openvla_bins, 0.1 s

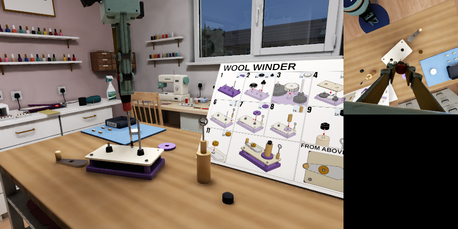R -124 -79 592, 4 97 22, -37 -19 91, 31. Base. Camera 270, -4 -97 -22

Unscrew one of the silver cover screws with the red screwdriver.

128 128 128 129 157 135 0 128 128 128
